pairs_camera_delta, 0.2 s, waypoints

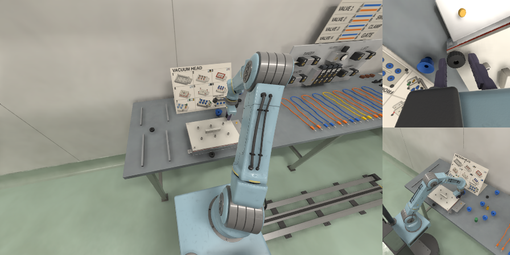R 230 -88 807, 0 66 75, -3 75 -66, 39. Base. Camera 625, 0 -66 -75

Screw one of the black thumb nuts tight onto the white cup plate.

position x=-7 y=+1 z=-1 rotation rx=+0.0 ry=-17.5 rz=-19.9
